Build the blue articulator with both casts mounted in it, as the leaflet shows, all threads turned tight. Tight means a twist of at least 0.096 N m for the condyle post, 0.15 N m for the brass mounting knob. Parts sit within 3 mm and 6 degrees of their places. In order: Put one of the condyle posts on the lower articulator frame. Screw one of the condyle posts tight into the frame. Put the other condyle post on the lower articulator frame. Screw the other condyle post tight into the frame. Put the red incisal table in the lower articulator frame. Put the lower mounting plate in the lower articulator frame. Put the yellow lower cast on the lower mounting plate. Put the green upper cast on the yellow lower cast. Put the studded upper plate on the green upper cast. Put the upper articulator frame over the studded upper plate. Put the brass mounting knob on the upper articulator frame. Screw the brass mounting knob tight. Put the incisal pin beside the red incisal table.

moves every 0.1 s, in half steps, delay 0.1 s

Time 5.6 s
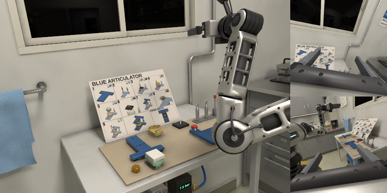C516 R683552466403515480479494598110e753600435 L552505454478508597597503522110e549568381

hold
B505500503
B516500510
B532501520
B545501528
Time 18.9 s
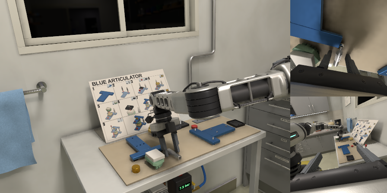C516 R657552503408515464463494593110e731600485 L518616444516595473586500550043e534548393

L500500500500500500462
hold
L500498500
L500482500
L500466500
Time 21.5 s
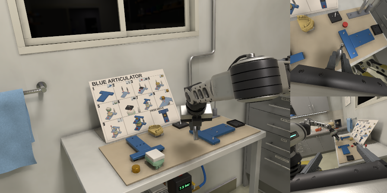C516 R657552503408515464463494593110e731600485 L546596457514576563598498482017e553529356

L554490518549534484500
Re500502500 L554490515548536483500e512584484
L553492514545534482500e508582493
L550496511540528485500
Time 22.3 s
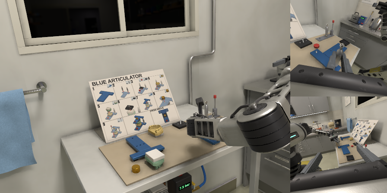C516 R657552503408515464463494593110e731600485 L563597462550531581585499447017e555552354

L500502500
hold
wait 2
L500502500
L499506498
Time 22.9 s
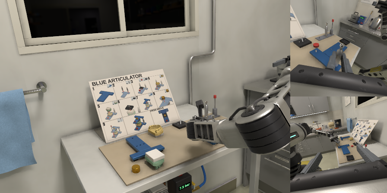C516 R657552503408515464463494593110e731600485 L563597462550531580585500447017e555552354

L499508498
L499510498
L500510500
L500510500
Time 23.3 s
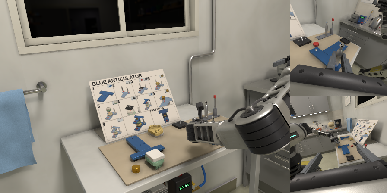C516 R657552503408515464463494593110e731600485 L563599462551531580585500447017e554553355

L500506500
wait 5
L500500500
hold
hold
hold
L500500500500500500522
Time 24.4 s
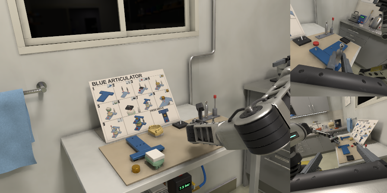C516 R657552503408515464463494593110e731600485 L563600462550531580585500447017e554553355

hold
hold
hold
L500502500497498502500
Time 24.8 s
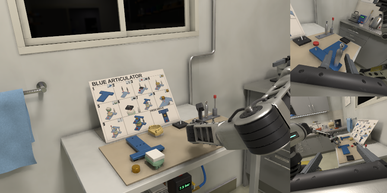C516 R657552503408515464463494593110e731600485 L563600462550531580585500447039e554553355

L499504503488496502500
L499506503480492505500
L498506501474490507500
L500506500473490508500
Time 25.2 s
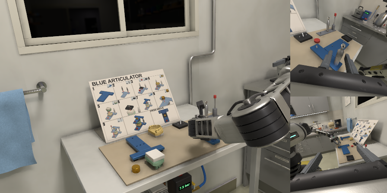C516 R657552503408515464463494593110e731600485 L563601462546541579587497451039e553549355

L501506502473490508500
L499504503473490508500
L498502501471490509500
L500504500471490509500
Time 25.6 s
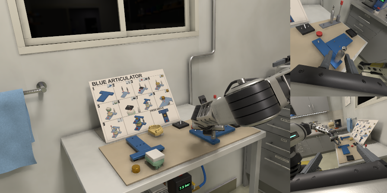C516 R657552503408515464463494593110e731600485 L563602463536562570591493459039e549537359

L500504500473488508500
L500502500473488508500
L500502500472490507500
L497504499472490507500
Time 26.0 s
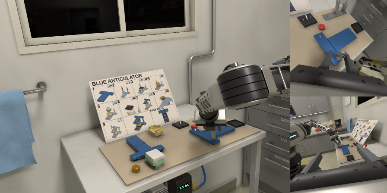C516 R657552503408515464463494593110e731600485 L563602463527577558594491468039e546532364

L496504497473488508500
L499502498471488509500
L499502498471488509500
L499502498473488508500
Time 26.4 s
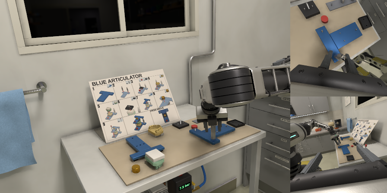C516 R657552503408515464463494593110e731600485 L562603462517589542597492477039e542534371

L499500498473490508500
L499500498473490508500
L499500498471490509500
L500500496470490508500
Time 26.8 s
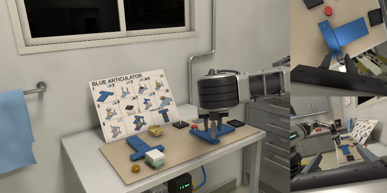C516 R657552503408515464463494593110e731600485 L562603462509597524599495487039e537539380

L500500496473490508500
L501498497473490508500
L499498498474490507500
L499500498481492506500
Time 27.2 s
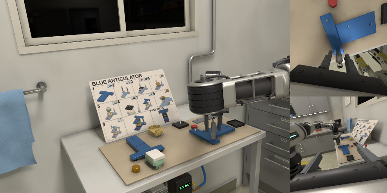C516 R657552503408515464463494593110e731600485 L562603461502600504600498495039e534545392

hold
hold
hold
L500500500500500500461
hold
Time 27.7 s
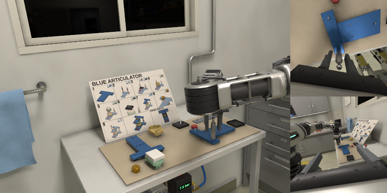C516 R657552503408515464463494593110e731600485 L562603461500600500600500497039e534546394

hold
hold
hold
hold
L500500500500544500500
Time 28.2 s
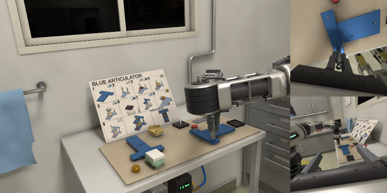C516 R657552503408515464463494593110e731600485 L562603461500600500600500497017e534546394

L500500500500590500500
L500500500500608500500
L500500500500608500500
L500500500500608500500
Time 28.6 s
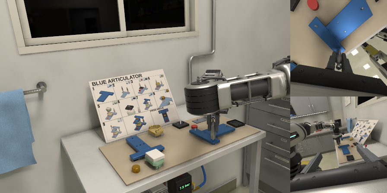C516 R657552503408515464463494593110e731600485 L562603461500600500585500447017e534546394

L500500500500608500500
L500500500500608500500
L500500500500608500500e498492501
L499500498500608500500
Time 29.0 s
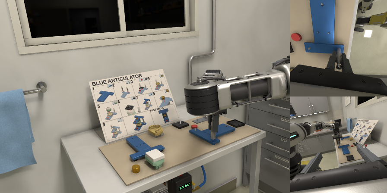C516 R657552503408515464463494593110e731600485 L562603461500600500512500401017e534546395

L499500498500608500500
L499500498500608500500
L499500498500608500500
L499500498500606500500
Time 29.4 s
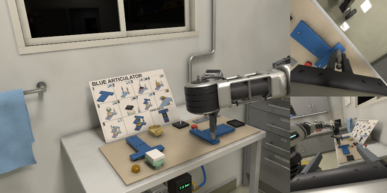C516 R657552503408515464463494593110e731600485 L562603461500600500445500416017e534545394

L499500498500608500500
L499500498500608500500
L499500498500602500500
L499500498500578500500
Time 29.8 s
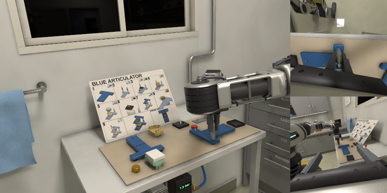C516 R657552503408515464463494593110e731600485 L562603461500600500400500490017e534546394

L499500498500552500510
L499500498500526500500
hold
hold
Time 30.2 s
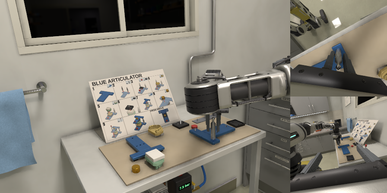C516 R657552503408515464463494593110e731600485 L562603461500600500403500523027e534546394

L500500500500492500500
L500500500500450500500
L500500500500406500500
L500500500500384500500
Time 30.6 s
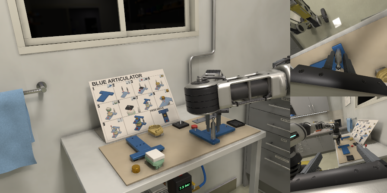C516 R657552503408515464463494593110e731600485 L562603461500600500400500508027e534546394

L500500500500380500500
L501500502502378499500e500496500
L501500502502378499500
L500500500500380500500
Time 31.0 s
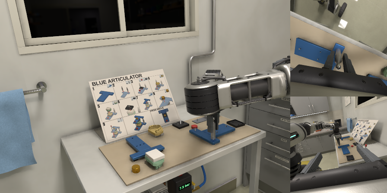C516 R657552503408515464463494593110e731600485 L562603461500600501438501421027e534545394

L500500500499380498500
L500500500500380500500
L500500500500380500500
L500500500500380500500
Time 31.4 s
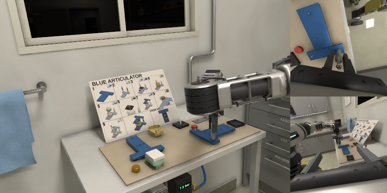C516 R657552503408515464463494593110e731600485 L562603461500600500522500402027e534546394

L500500500500378500500
L500500500500378500500e499494503
L501500502500380500500
L501500502500380500500
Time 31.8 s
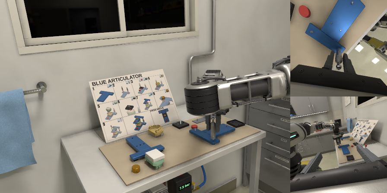C516 R657552503408515464463494593110e731600485 L562603461500600500590500456027e534545394

L500502500500380500500
L499500498500380500500
L500500500500380500500
L500500500500378500500
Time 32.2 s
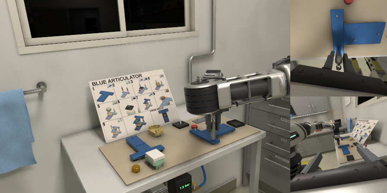C516 R657552503408515464463494593110e731600485 L562603461500600500591500542027e534546394

L498500501500378500500
L498500501500380500500
L500500500500380500500
L500500500500380500500
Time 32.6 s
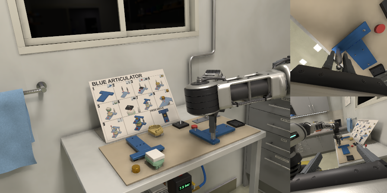C516 R657552503408515464463494593110e731600485 L562603461500600500524500597027e534546394

L499500498500380500500
L499500498499380498500e499494498
L502500499499388498473
L500498500500428500500
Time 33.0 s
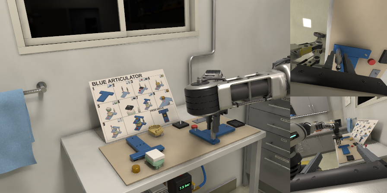C516 R657552503408515464463494593110e731601485 L562603461501600500440500580027e534546394

L500500500
L500500500500496500500
L500500500500508500500
L500500500500548500500
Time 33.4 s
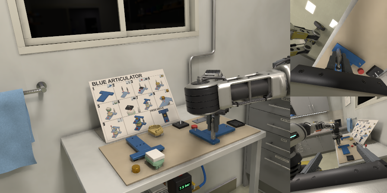C516 R657552503408515464463494593110e731601485 L562603461501600500425500566017e534546394

L498500501500592500500
L501500502500614500500
L501500502501618502500
L500500500500618500500
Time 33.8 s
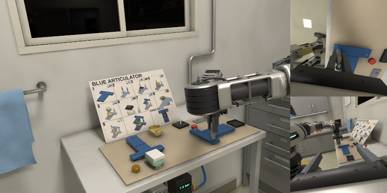C516 R657552503408515464463494593110e731601485 L562603461500600500482500598017e534546394

L500500500500618500500
L500500500500618500500
L502500499500616500500
L502500499502616499500
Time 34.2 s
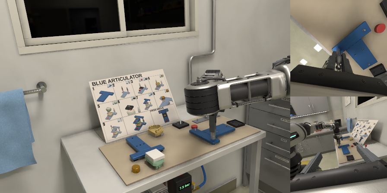C516 R657552503408515464463494593110e731601485 L562603461500600500563500577017e534547395

L502500499502618499500e500490500
L502500499500618500500
L501502497502618499500
L501502497502618499500
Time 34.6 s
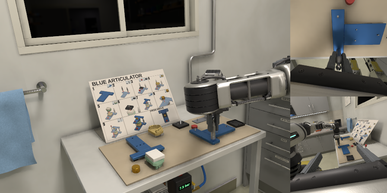C516 R657552503408515464463494593110e731600485 L562603461500600500600500502017e534545395

L499502498500618500500
L499502498500618500500
L499502498500618500500
L499502498500618500500
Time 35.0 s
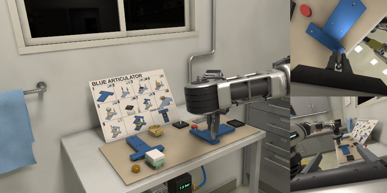C516 R657552503408515464463494593110e731600485 L562603461500600500573500432017e534546395

L498502497500618500500
L496502497500618500500
L497502499500616500500
L497502499500616500500
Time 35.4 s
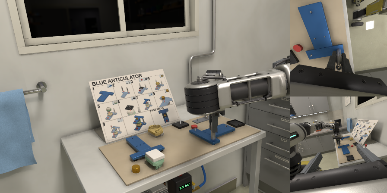C516 R657552503408515464463494593110e731600485 L563603461500600500495500400017e534546394

L497502499500618500500
L497502499500618500500
L497502499500618500500
L497502499500618500500e499492503
